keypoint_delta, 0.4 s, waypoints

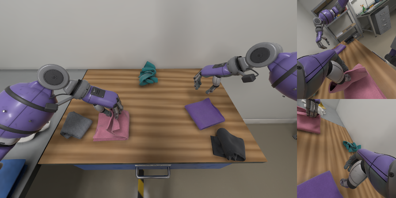R 241 373 373, -1 100 1, -77 -1 63, 31, tips 15 24 124, 21 70 125, 4 70 125, -12 71 122. L -133 393 247, 12 99 0, -99 12 -2, 1, tips 14 -37 125, 20 -54 126, 3 -53 127, -12 -47 122. Base. Head 0 50. Camera 1301, 0 77 64, 100 0 0

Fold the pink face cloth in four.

R500500500503500497495500502t500500500i500500500r500500500 L479516500491501499483503498t505469486i500520491m501511494r500500500 B499500500 E500499
